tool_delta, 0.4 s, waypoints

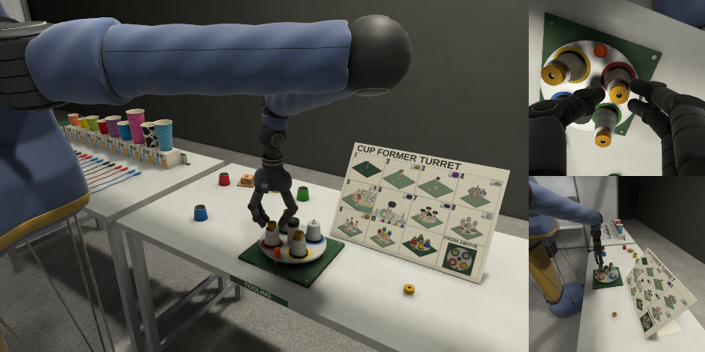R 16 583 987, 0 100 0, -93 0 36, 31, tips 0 -27 176, 15 26 178, -15 26 178. Base. Camera 710, -1 40 91, 100 2 0

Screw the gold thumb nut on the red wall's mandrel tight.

R497501499500500411501t500500500i500500500m500500500 B500500500
